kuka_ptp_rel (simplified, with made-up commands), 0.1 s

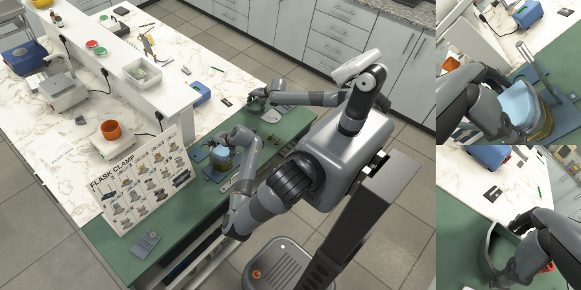R joints 25 46 -43 73 31 -38 39, 648 -348 930, 1 0 -100, 100 -4 1, 80, tips 17 -1 124, 28 95 125, 6 96 125, -17 96 121. L joints 14 24 -50 113 -6 -82 58, 498 49 1030, 1 0 -100, -100 -1 -1, 78, tips 16 1 124, 28 -93 125, 6 -94 125, -17 -94 121. Torso joints 868. Base. Camera -144 700 2180, 46 -44 -78, -69 -72 0

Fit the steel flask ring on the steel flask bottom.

R: GRIP(64.8)
L: PTP_REL {A1 0.28, A2 -0.10, A3 0.42, A4 0.89, A5 0.36, A6 -1.11, A7 -0.44}
L: GRIP(78.0)
